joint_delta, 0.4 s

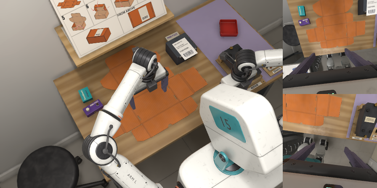R joints -14 132 41 130 -46 78 -124, 298 -224 204, 0 0 -100, 0 -100 0, 128. L joints 132 20 -103 83 -52 98 -119, 433 81 292, 0 0 -100, 0 -100 0, 128. Torso joints 297. Base. Camera -44 313 1341, 43 -18 -89, -51 -86 -7

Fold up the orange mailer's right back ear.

R547475450489497504498500 L500499500498500501499500 B500500500
